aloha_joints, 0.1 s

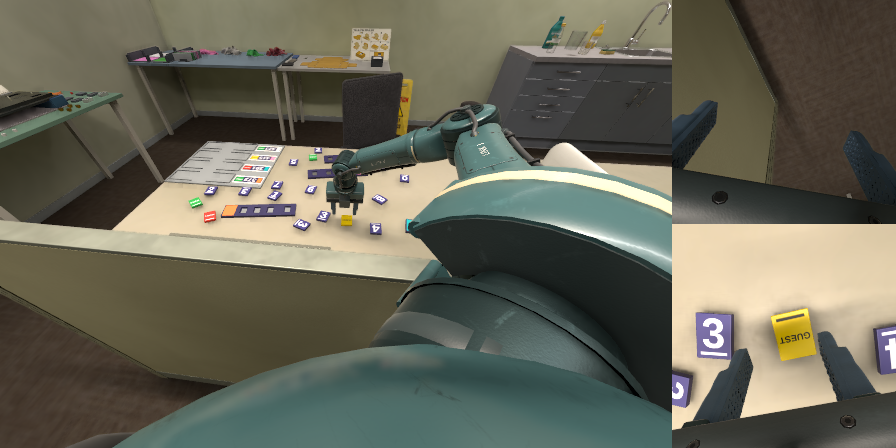R joints 84 67 -115 77 -100 53 -112, 481 -521 61, 16 -18 -97, -76 -65 0, 58. L joints 114 43 -100 85 -73 98 -138, 506 244 367, 0 0 -100, 0 100 0, 110. Torso joints 410. Base. Head -47 44. Camera 85 -60 591, 49 -52 -70, -73 -69 0
[1.986, 0.749, -1.749, 1.481, -1.279, 1.705, -2.417, 1.00, 1.463, 1.164, -2.003, 1.344, -1.750, 0.929, -1.962, 0.52, 0.410, 0.000, 0.000, 0.000, -0.816, 0.774]

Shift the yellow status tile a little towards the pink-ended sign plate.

[1.986, 0.749, -1.749, 1.481, -1.280, 1.705, -2.417, 1.00, 1.431, 1.167, -2.006, 1.324, -1.744, 0.888, -2.002, 0.52, 0.410, 0.000, 0.000, 0.000, -0.814, 0.774]
